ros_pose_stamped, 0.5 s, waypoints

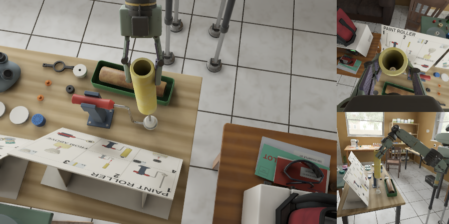R 796 -97 1149, 65 10 -75, 16 -99 0, 52. Base. Camera 1103 5 1790, -33 -5 -94, -16 99 1
pose: {position: {x: 0.7959, y: -0.0969, z: 1.1488}, orientation: {x: -0.932, y: -0.077, z: -0.353, w: 0.026}}
gripper: {position: 0.0525}
base: {forward: 0.0000, left: 0.0000, turn_left: 0.000}

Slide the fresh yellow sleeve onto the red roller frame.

pose: {position: {x: 0.7948, y: -0.0977, z: 1.0334}, orientation: {x: -0.933, y: -0.075, z: -0.350, w: 0.030}}
gripper: {position: 0.0397}
base: {forward: 0.0001, left: 0.0002, turn_left: 0.000}
